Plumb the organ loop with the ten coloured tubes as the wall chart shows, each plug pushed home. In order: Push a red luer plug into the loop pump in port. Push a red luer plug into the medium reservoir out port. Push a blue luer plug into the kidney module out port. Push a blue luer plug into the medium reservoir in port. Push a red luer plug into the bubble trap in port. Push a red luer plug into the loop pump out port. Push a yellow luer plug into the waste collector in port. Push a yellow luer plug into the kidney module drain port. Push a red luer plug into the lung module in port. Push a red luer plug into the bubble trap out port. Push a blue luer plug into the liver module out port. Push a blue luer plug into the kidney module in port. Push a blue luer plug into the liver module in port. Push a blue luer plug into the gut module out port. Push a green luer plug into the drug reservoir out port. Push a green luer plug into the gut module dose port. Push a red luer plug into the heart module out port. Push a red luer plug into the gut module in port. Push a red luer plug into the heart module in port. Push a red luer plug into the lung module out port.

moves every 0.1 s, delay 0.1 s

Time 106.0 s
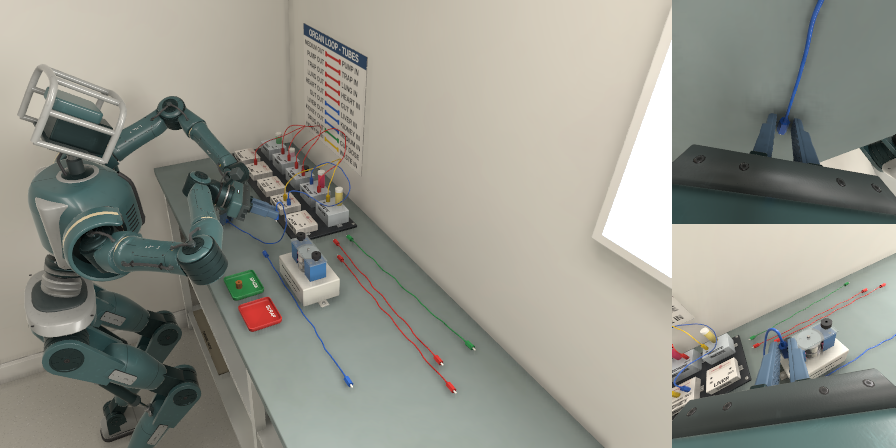C534 R466691550590542512513501401013e436671471 L414741617473593524435501424018e375661646

hold
hold
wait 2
R502496507500499500500 L501492500500499498500
R504492513 L502480500500497495500
R505489519500498499500 L503469501499494490500
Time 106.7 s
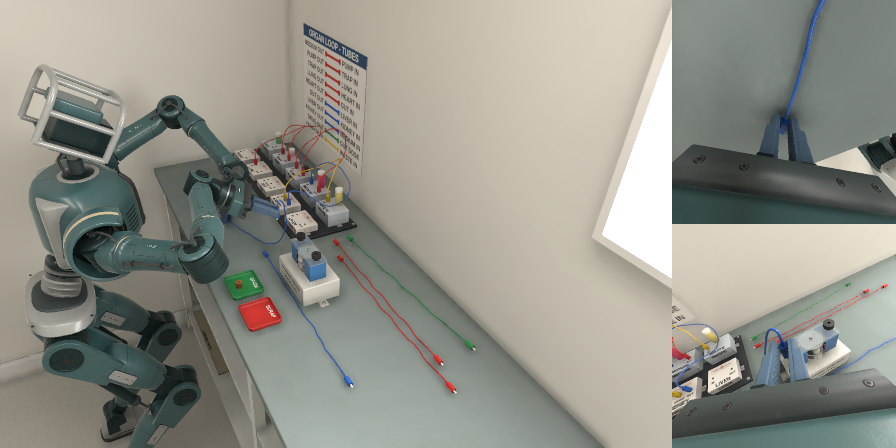C534 R466690552590542513513501401013e436671472 L415739617474594523437502423013e375661647

R506488523 L504465501499491486500
R507488526500498499500 L507464502499490484500e475474508
R508490526500497499500 L508464503499490484500e475476506
R508491526501497499500 L509464504499491484500e476480506
R508492526501498499500 L511465505499491484500e477483506
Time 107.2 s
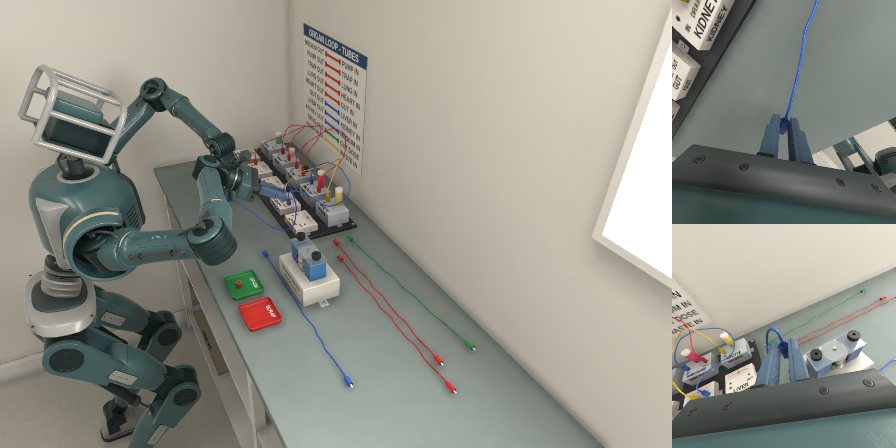C534 R470684565590541516517501402013e439667482 L418720618498598519453516413013e363648651

R507494527500498499500 L512466507499490484500e479485504
R508496527500497499500e502494521 L514466508499490484500
R508499527 L516466509499491484500
R508501527500498499500 L518468511499491484500
R507505527500497499500 L521470513499490484500
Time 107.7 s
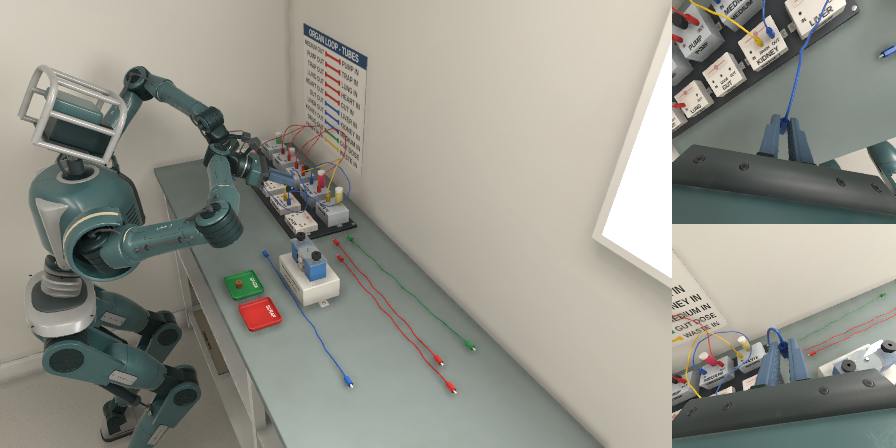C534 R474681580590540520521501402013e441664494 L425701622524595520476526406013e351640653

R507508526 L523472515500490484500
R507511525501498499500 L525476517500490484500
R507515523501497499500 L527481520499490484500
R506518520500497499500 L530489522499491484500
R505521518500497500500 L530498522499491484500e503502501
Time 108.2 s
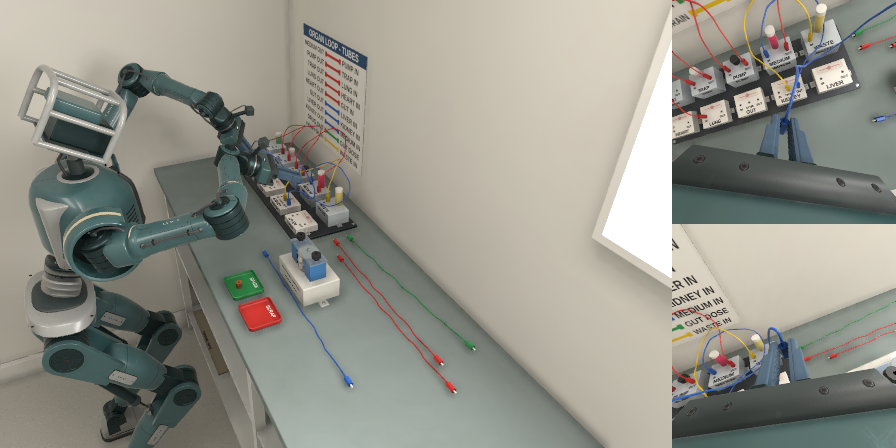C534 R478687593589538524525501403013e442667506 L439688632548584525503527404013e347638654

R504523515500498500500 L528508521499490484500
R503525513500498499500 L526516519500490484500
R503526511501497499500e502511507 L522524517500490484500
R502527509 L518528513499491484500e512515506
R501527506500498499500 L514530510499491484500e514522510
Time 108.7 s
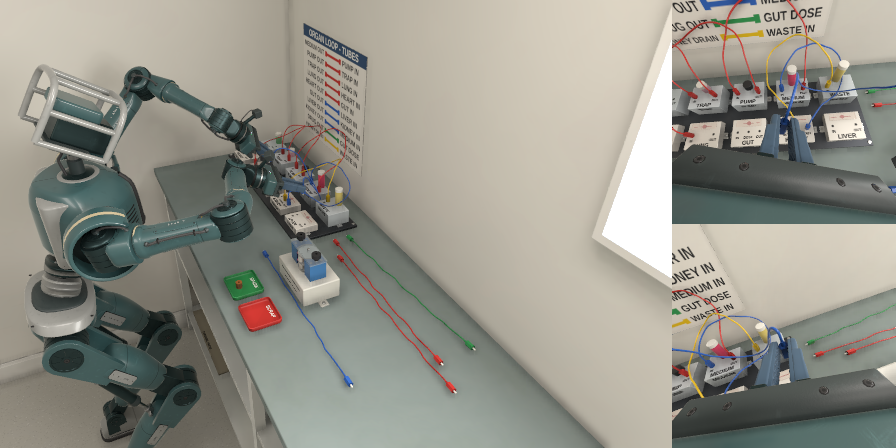C534 R480701601588537528530501404013e444673512 L453695643565567536529522407013e351641654

R501527505500497499500 L511531509499490483500
R501528504 L508532507500490483500
R501528503500498500500 L506532505500490484500
R501528502500498499500 L504533504499490484500
R501527501500498499500 L503532503499491484500e520529500
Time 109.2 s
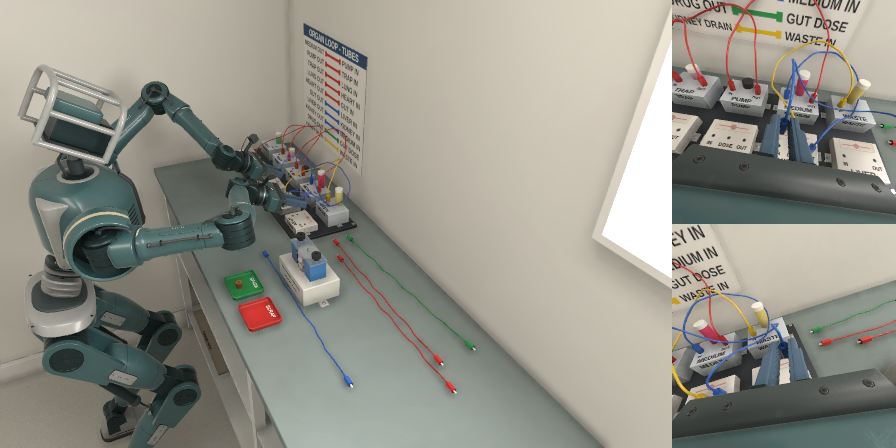C534 R481716604588536531533501406013e445681514 L458713647575545548550508414013e360654658

R500521501500498500500 L502527502499494488500e516524499
R499514500 L501520501500497493500e511517499
R499507500 L500510500500498497500
hold
hold
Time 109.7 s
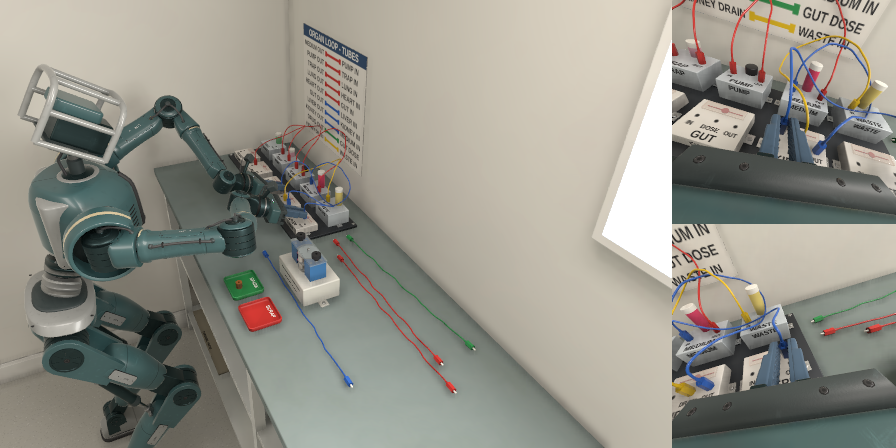C534 R481724604587536533535501406013e445686514 L459723647577533554558499418013e368665658

hold
R500504499 L499504501
R501508499 L499509500
R501508500 L499509500
R500505500 L500505500
R500503500 L500503500
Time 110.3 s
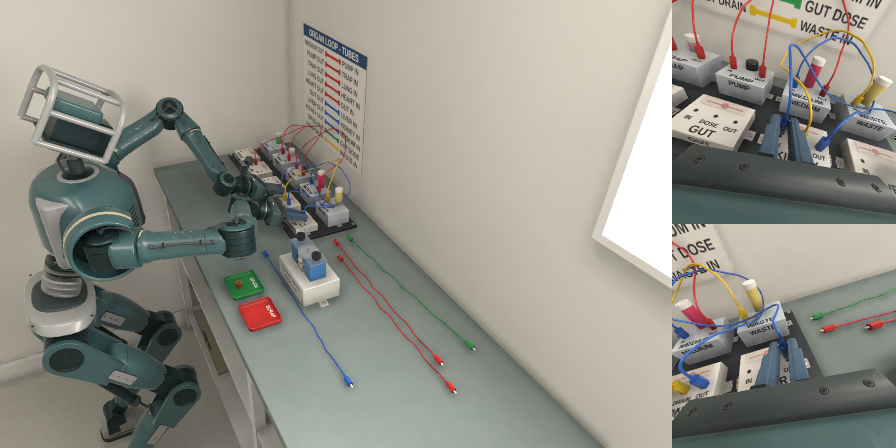C534 R481727604587536533535501406013e445688514 L458726647577534554558499418013e368667658

R500502500 L500503500
R500502500
R500503500500500501500 L500503501499500501500
R500508499499500503500 L499508501498500503500
R500513499498500504500e500501501 L499514501498500504500
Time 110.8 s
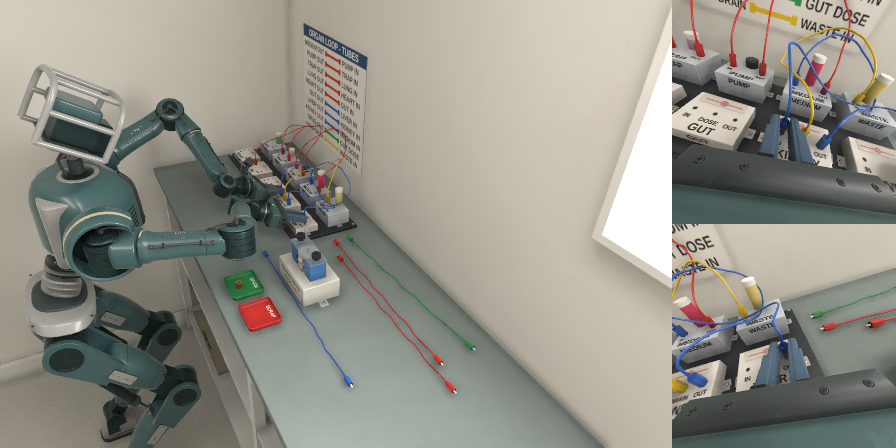C534 R481728604587536533535501406013e445689514 L458727647577534554558499418013e369667658

R500519499497500505500e500503501 L498519501498500505500
R500524498496500506500e500505503 L497523501497500507500
R499527498496500507500 L497527501496500508500
R499528497495501507500 L496528501496500508500
R499529497495501508500
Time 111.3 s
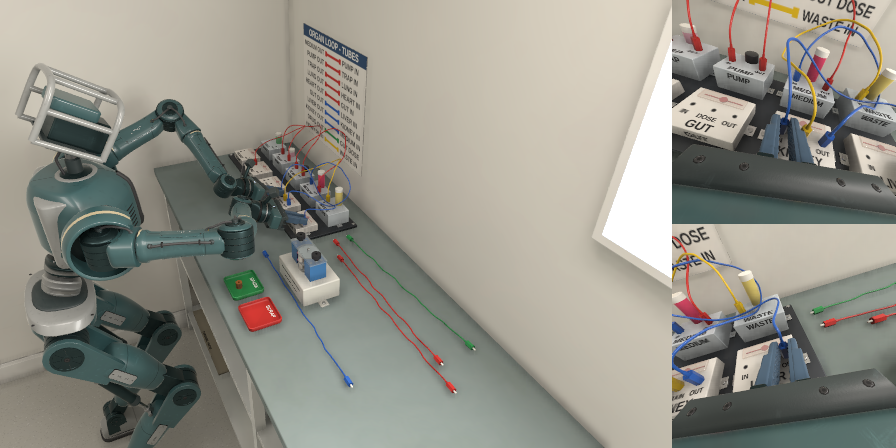C534 R481730604586538533535501407013e445689515 L459729647577536553557499418013e369669658

R500527498496500508500 L496527501
R500519498497500505500 L498519501498500505500
R500510499499500501500 L499510501499500502500
R500504500500500499500 L499504501500499500500e500498498
R500499500500500499500 L500500501501499499500e501497497
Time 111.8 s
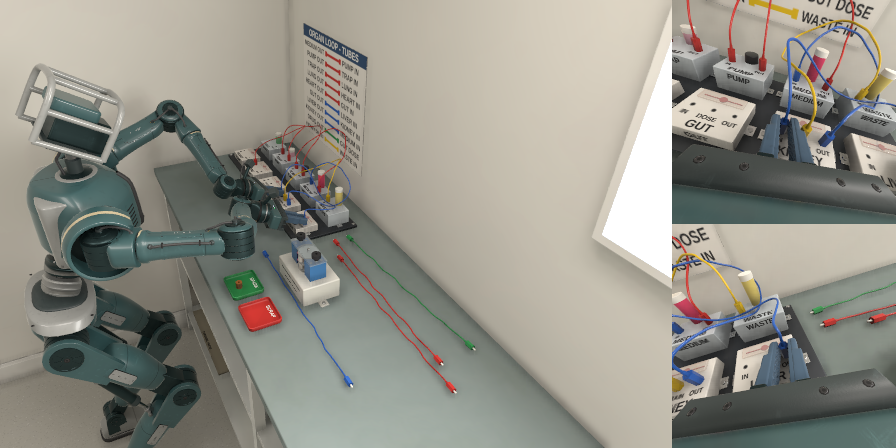C534 R481730604587537533535501406013e445689515 L458729647577535553557499418013e369669659

R500498500500500499500 L500499501e501498498
hold
hold
R500498500500500499510 L500499501500500499510
R500498500500500499508 L500499501500500499508
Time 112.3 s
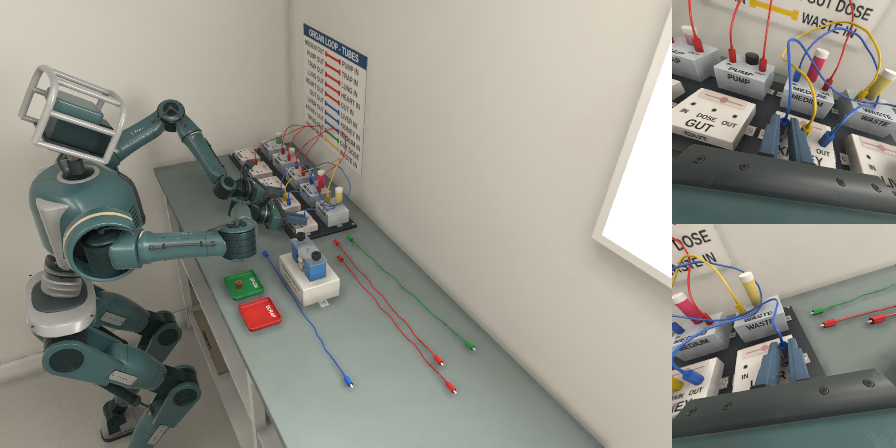C534 R481730604587536533535501406013e445689514 L458729647577534554557499418013e369668658

L500499500
hold
R494499498 L495498496
R483494494e500493498 L485494490
R475483490497498501500 L479489486501502503500
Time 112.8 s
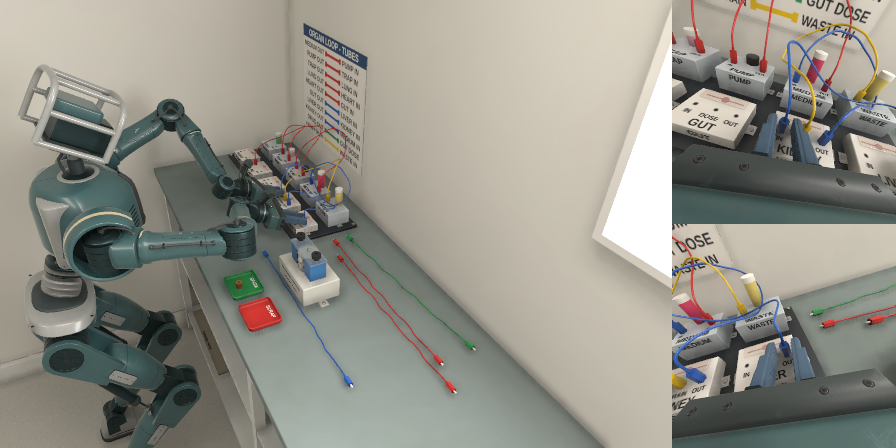C534 R479729603587536533535501406021e445689514 L457728646577534554558499418021e369668658

R473470489492494503500 L479485486503506509500
R476461489489491505507 L482483488503509513507
R483456489487490506500 L484482491503510514500e478471502
R490455485487490505500 L485481494504510514500e476474503
R495456479487489505500 L484480496504510514500e474483508
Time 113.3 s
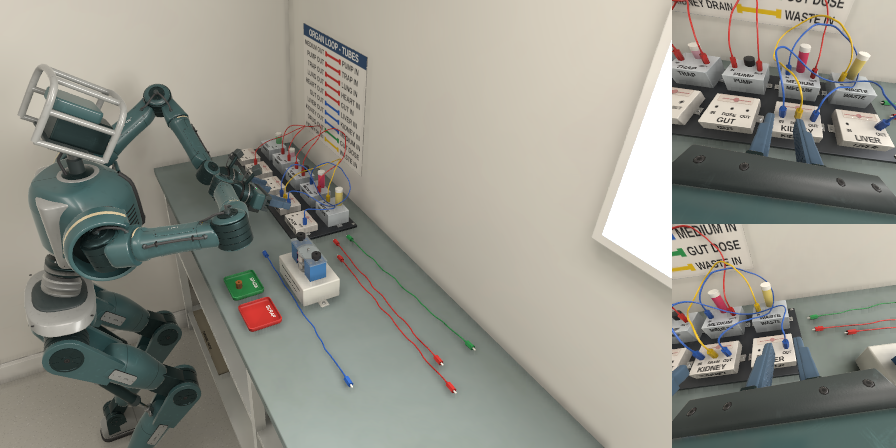C534 R467710597579548538548488413028e444676506 L446719640576546545544513411028e360656660

R501462472487489506500 L484481497503510514500e473486509
R506469464487490505500 L483481499503510514500
R510477458487490505500 L482481500504511514500
R513484454486489505500e486497456 L481482500504511514500e476492508
R515491452486489505500e485501458 L481483501503510514500e478498509
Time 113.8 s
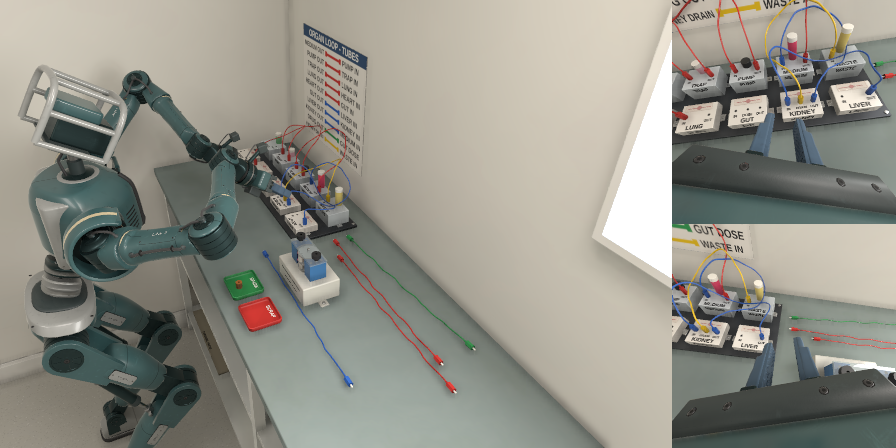C534 R469692578566564539566474430028e439665484 L436709639569563535521529406028e346647663

R516497451487490505500 L480484502503510515500
R516501451487490505500 L479484502504510515500
R517502451486490505500 L478484503504510514500
R517505451486489505500 L477486504504510514500
R517507451487489505500 L476487504504511514500
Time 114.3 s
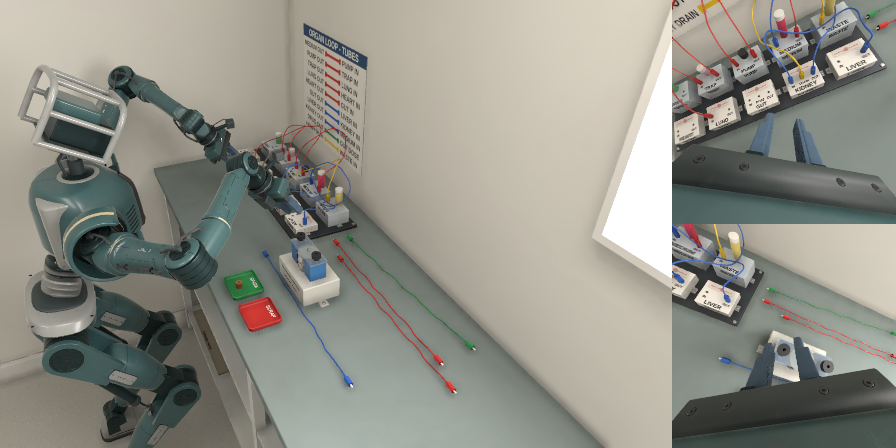C534 R478691551552579533581466452028e431669465 L425700640555579527494537407028e334644666

R518508450487490505500 L476487504504511514500
R518509451486490505500e491506486 L476488505504510515500
R517510451486489505500e492503489 L475488505503510515500
R517511451486489505500 L474489505503510514500
R518512451487490505500 L474490506504510514500
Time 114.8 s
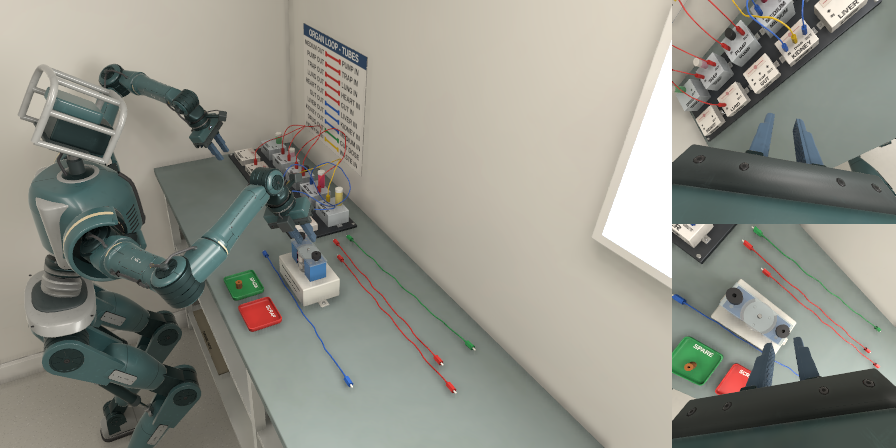C534 R488696523539590521591465479028e426673456 L411693642537590523465536414028e326643667

R518513451487490505500 L473492507504510514500
R518514451486490505500 L472493507504510514500
R517515452486489504500 L472493508504510514500e491498499
R517515452486489504500 L472495508504510515500e492498499
R518516452486490505500 L472497508503510515500e493500500
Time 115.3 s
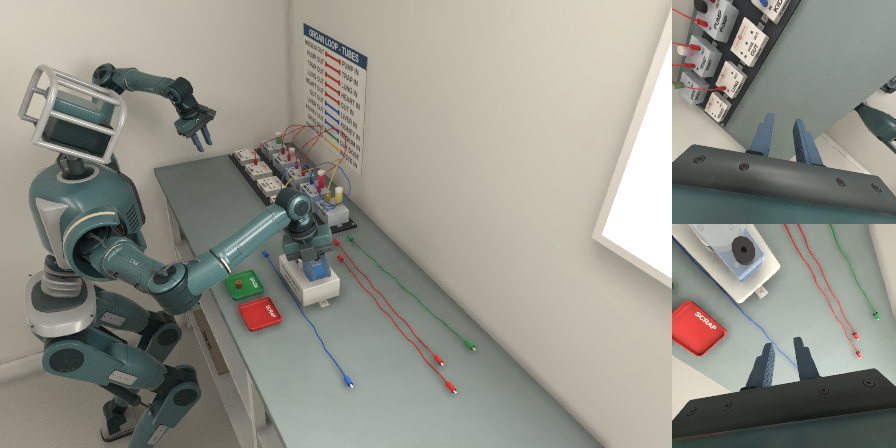C534 R498703497528596505596472506028e425676453 L395688646517595525440530426028e321643667

R518517453487490505500 L472500508503510514500
R518519453487489505500 L472503508504510514500
R517521453486489505500 L472506508504510514500
R517523455486489504500e506501506 L475511508504510514500
R516526458487489504500e507501507 L479517507504510514500
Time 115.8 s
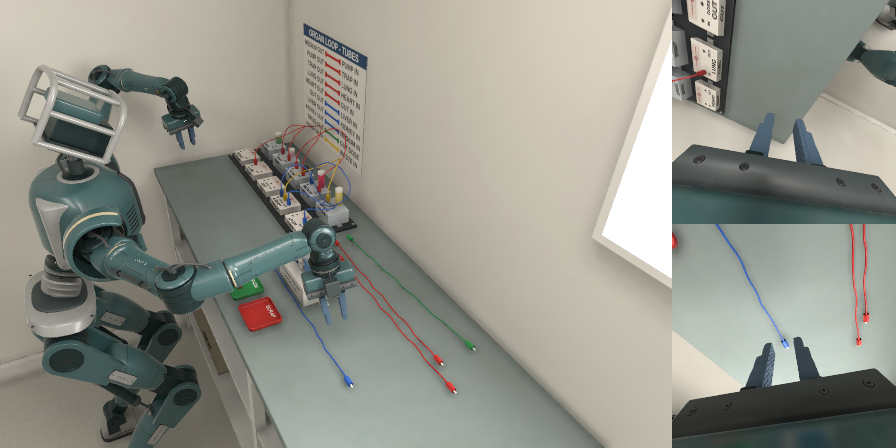C534 R508714471519597485594486530028e427678456 L380690650496595530421515441028e317645669

R515531462487490504500 L484521505503510515500e505500500
R511533472489492503500 L490522503503508512500e507498498
R506528486493494502500 L496520501502505507500e508499499
R502518496496497501500 L498515501501503504500
R501508500
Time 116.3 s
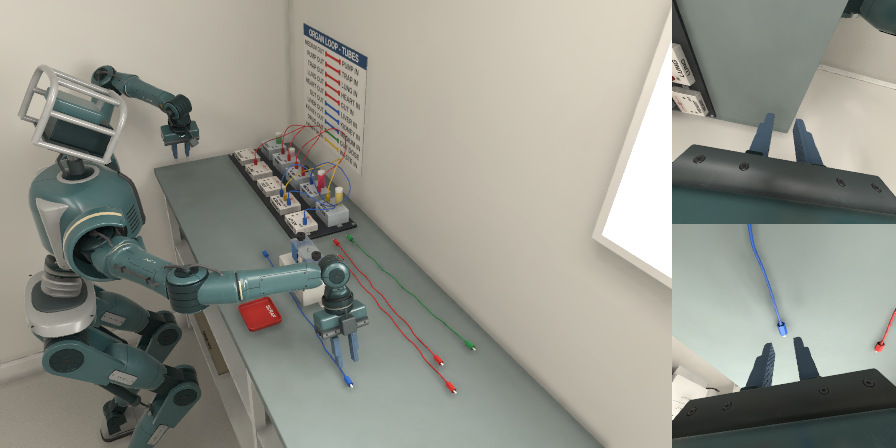C534 R513730456517594470589499545028e430680459 L374701652481591536412501453028e319645669

L500501500
hold
hold
R500510497
R501520495
R501522496
